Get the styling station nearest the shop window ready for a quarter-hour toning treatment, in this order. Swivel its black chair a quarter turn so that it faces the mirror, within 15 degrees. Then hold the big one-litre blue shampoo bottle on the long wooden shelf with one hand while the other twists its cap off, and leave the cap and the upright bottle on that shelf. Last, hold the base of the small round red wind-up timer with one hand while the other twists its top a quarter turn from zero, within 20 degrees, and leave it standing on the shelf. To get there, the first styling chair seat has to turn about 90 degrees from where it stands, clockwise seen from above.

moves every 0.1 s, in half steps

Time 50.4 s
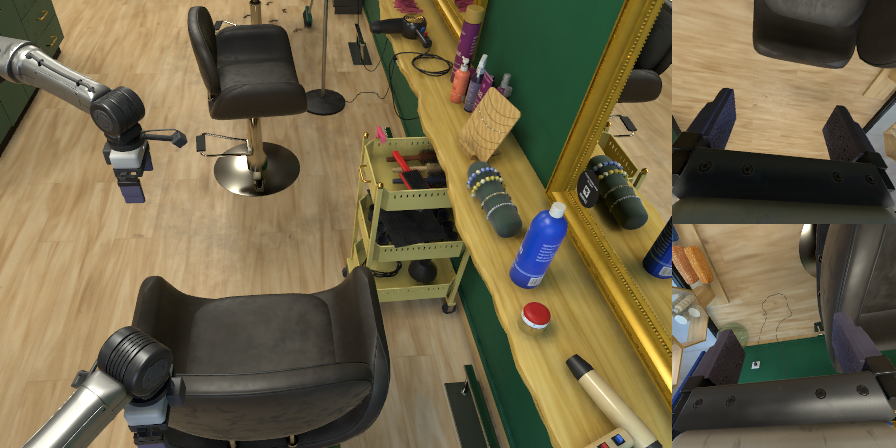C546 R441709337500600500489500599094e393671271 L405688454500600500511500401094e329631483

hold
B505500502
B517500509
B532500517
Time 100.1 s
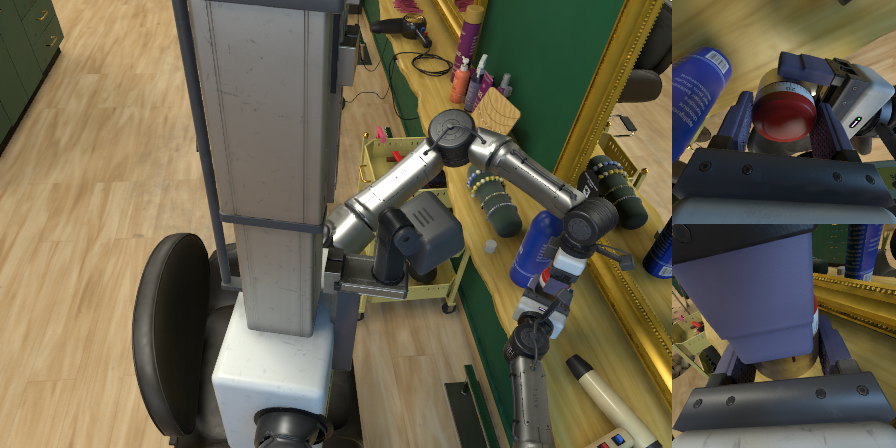C546 R632721422553500585585500447061e585721304 L630713419500600500446500416061e574666478

L500500500500580500500e507520509
L500498500500574500500
L500498500500566500500
L500498500500554500500
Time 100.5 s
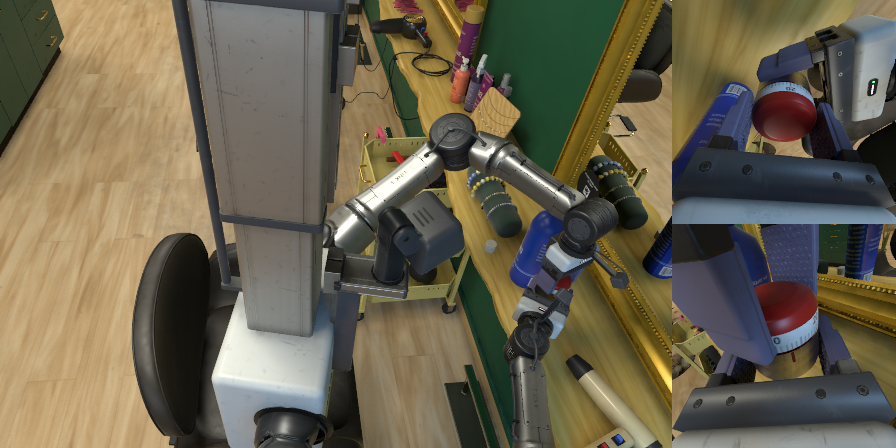C546 R632721422553500585585500447061e585721304 L630713419500600500410500456061e575669479

L500500500500538500500
L500500500500520500500
hold
R500498500 L502498500500502500500
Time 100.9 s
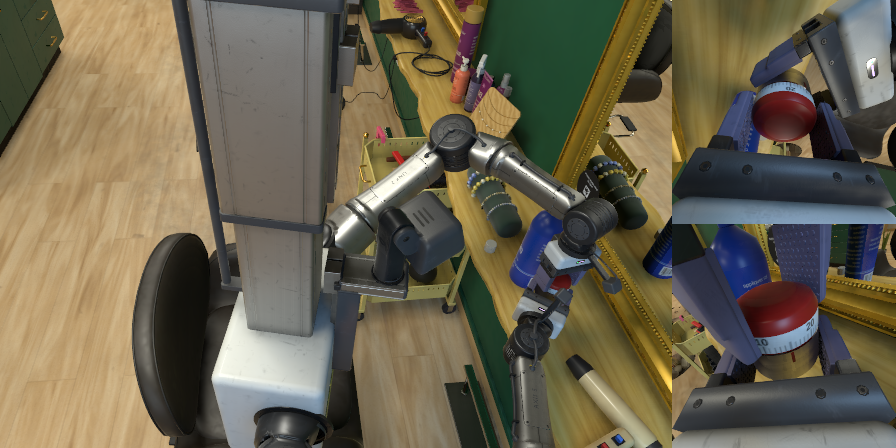C546 R632721422553500585585500447061e585721304 L630713419500600500404500472061e575670480

hold
hold
R498500500500498500521
hold
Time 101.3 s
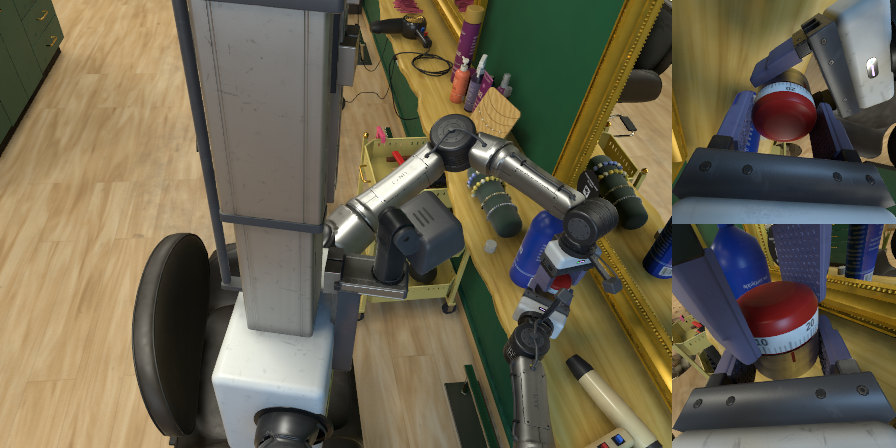C546 R632721422553500585585500447061e585721304 L630713419500600500404500472061e575670480

hold
hold
hold
hold
R500500498
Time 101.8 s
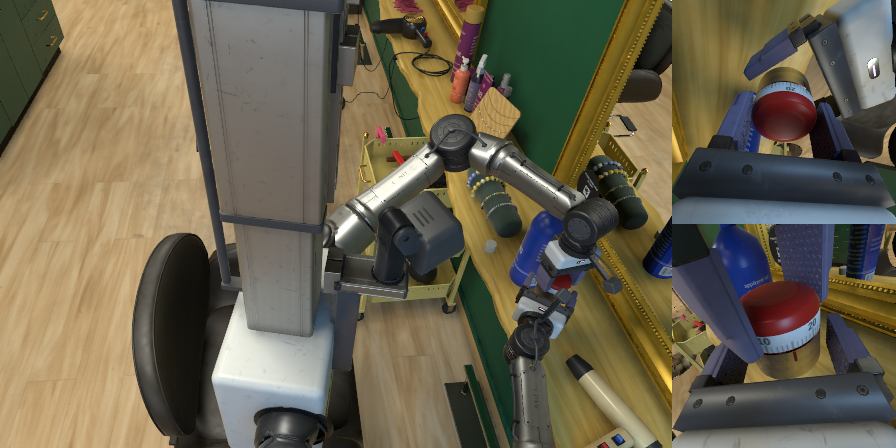C546 R631721422553500585585500447082e585721304 L630713419500600500404500472061e576670480

R492500485
R480500468
R469500445
R459500433 L500502500
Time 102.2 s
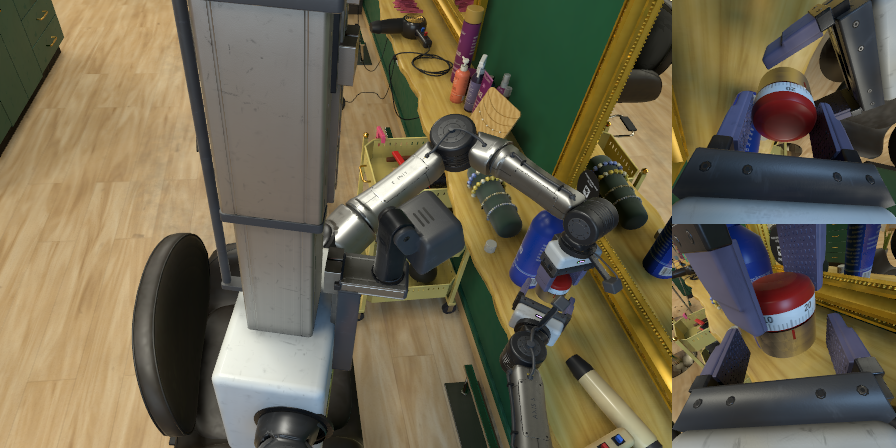C546 R628721416553500585585500447082e584721297 L630713419500600500404500472061e576670480

R454500425 L500520500
R452500425 L500544500
R455500427 L500570500e511532511
R458500435 L498586500e513538510
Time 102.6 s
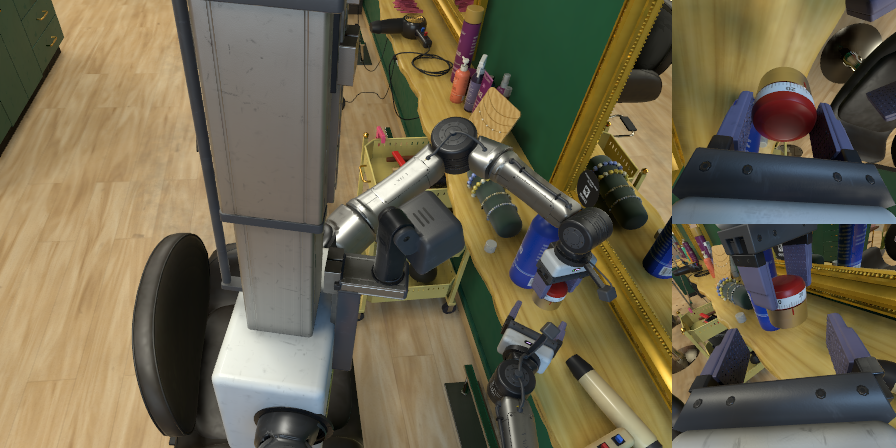C546 R618721400553500585585500447082e579721280 L630722419500600500404500472061e577673481

R467500450 L500590500e508522503
R480500466 L500582502e508512497
R492498485 L500564502e508512497
R498498496 L500548502
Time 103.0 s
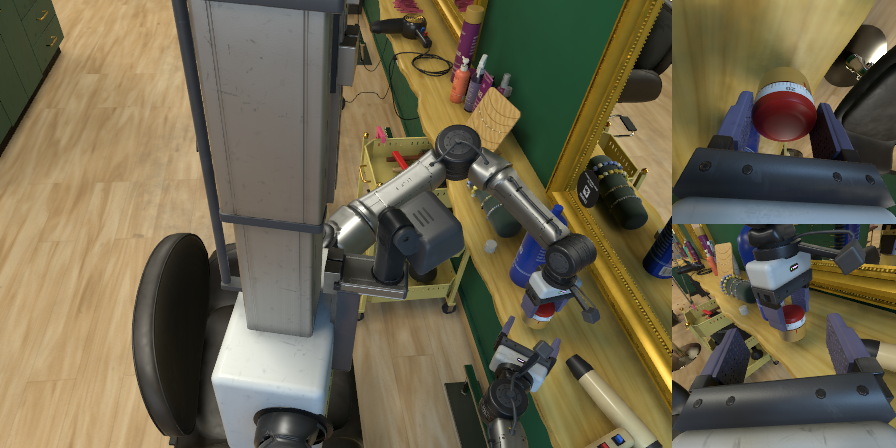C546 R613721392553500585585500447082e575721272 L630739419500600500404500472061e579677481

R500500500 L500536500
L500526500
L500516500
hold
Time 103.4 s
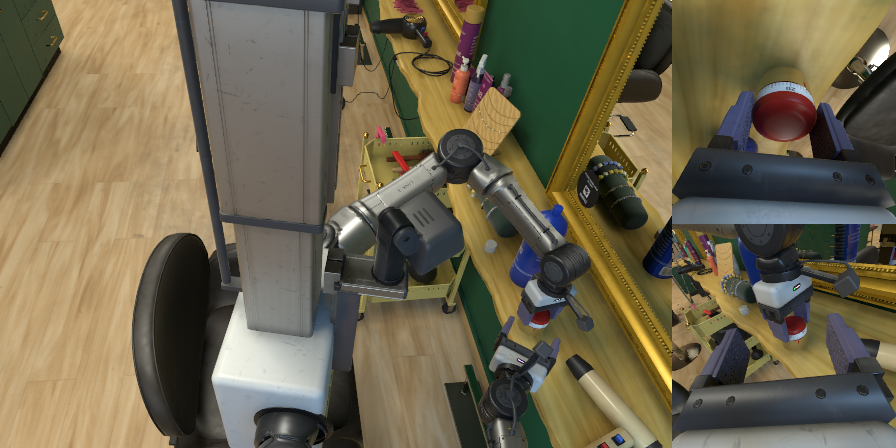C546 R613721392553500585585500447082e575721272 L630745419500600500404500472061e580680481

hold
L500502500500500500519
hold
hold
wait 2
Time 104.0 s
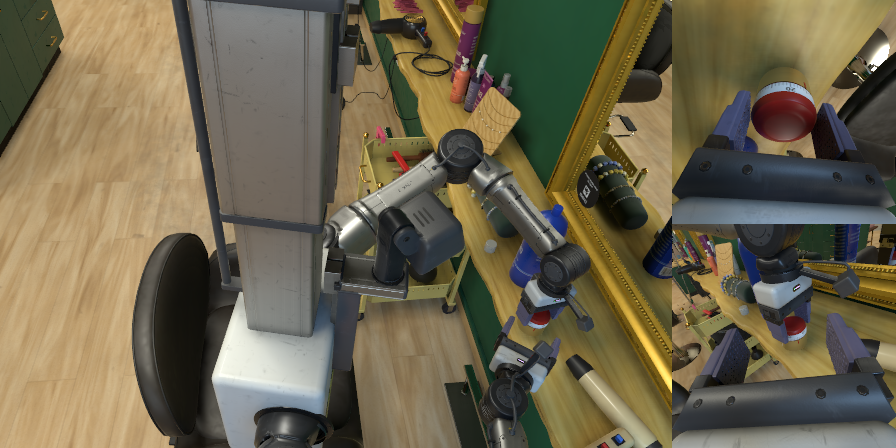C546 R613721392553500585585500447082e575721272 L630745419500600500404500472070e580680481

hold
hold
hold
L500486500
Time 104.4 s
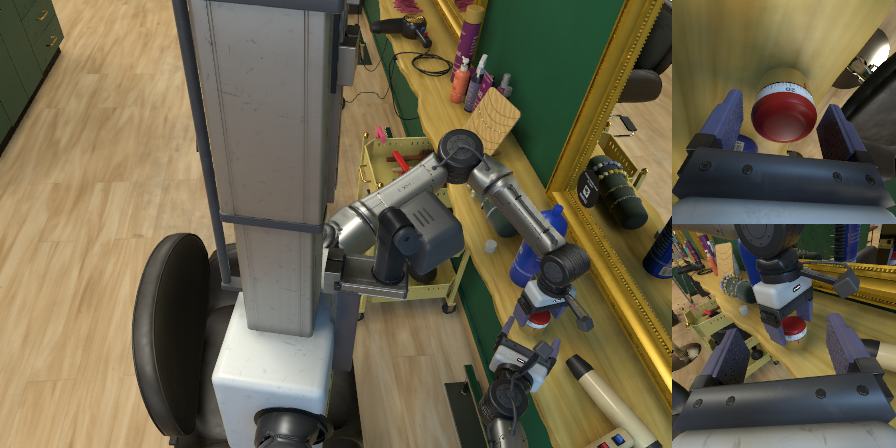C546 R613721392553500585585500447082e575721272 L630745419500600500404500472080e580680481

L500462500
L498434500500500500514
L494412499
L481404496e477464507
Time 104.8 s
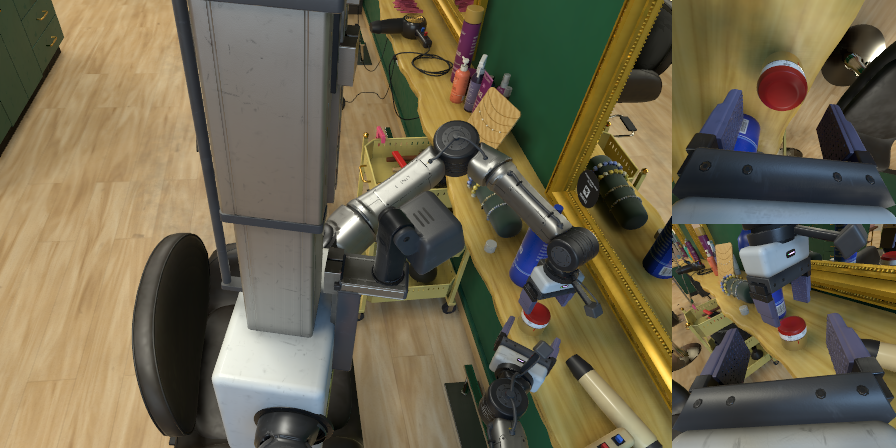C546 R613721392553500585585500447082e575721272 L629730419500600500404500472080e577674481

L463408495
L455426496
L461446497
L476470499
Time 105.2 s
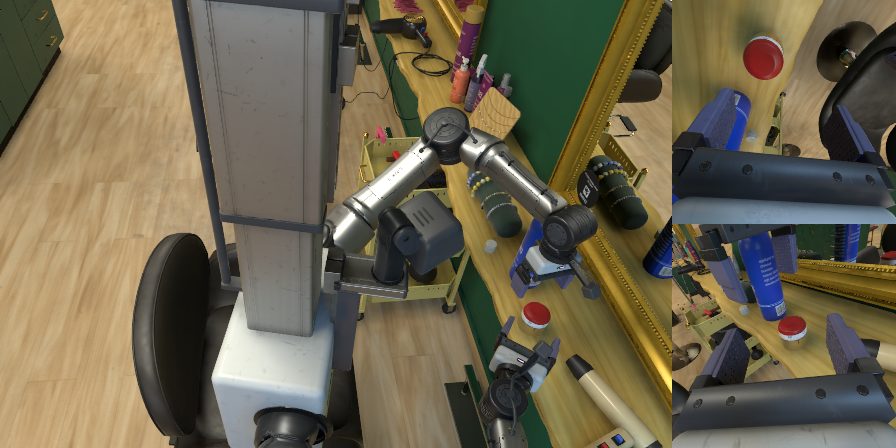C546 R613721392553500585585500447082e575721272 L621716418500600500404500472094e572668483

L490486497
hold
L500500500
hold
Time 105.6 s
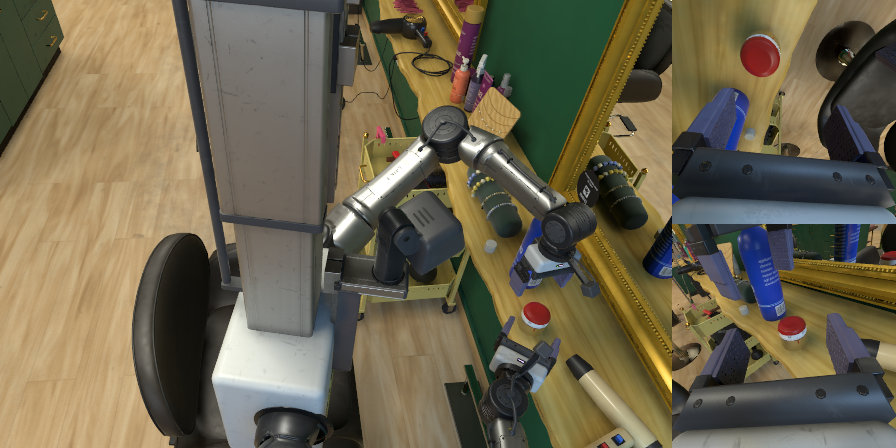C546 R613721392553500585585500447082e575721272 L620715418500600500404500472094e571667483

hold
hold
hold
hold
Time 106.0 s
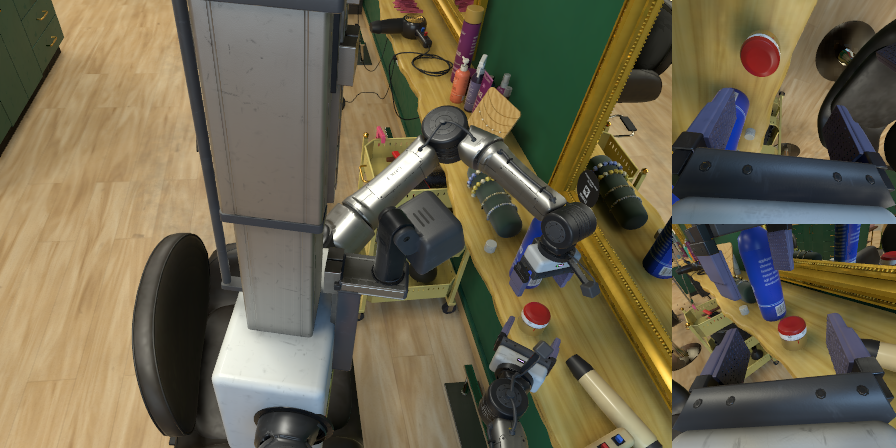C546 R613721392553500585585500447082e575721272 L620715418500600500404500472094e571667483

hold
hold
hold
hold
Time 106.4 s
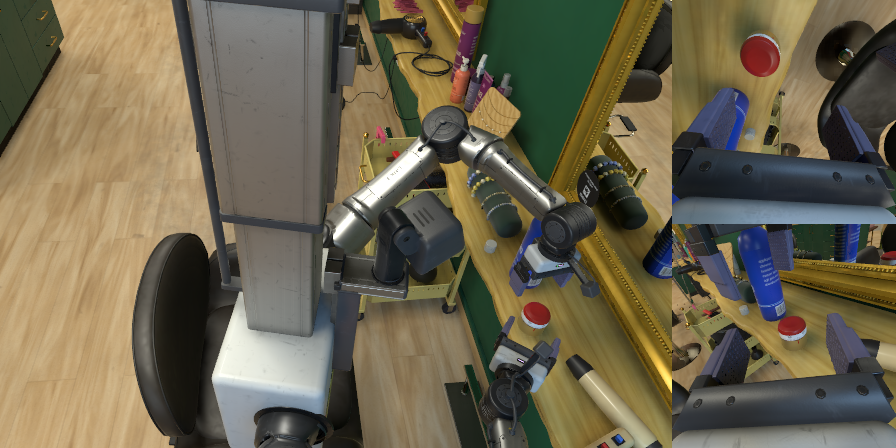C546 R613721392553500585585500447082e575721272 L620715418500600500404500472094e571667483

done
